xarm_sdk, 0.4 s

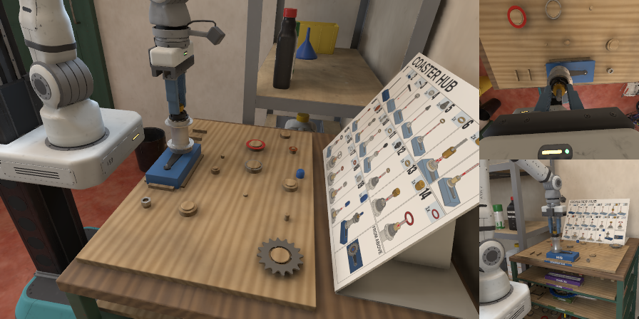R 404 -106 1010, 0 1 -100, -2 -100 -1, 30. Camera 618 -668 1241, -11 84 -52, 99 16 4
arm.set_servo_cartesian([404.2, -106.1, 1009.9, -179.6, 0.2, -0.9])
arm.set_gripper_position(235)

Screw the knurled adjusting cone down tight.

arm.set_servo_cartesian([404.3, -106.0, 1009.5, -179.6, 0.2, 36.2])
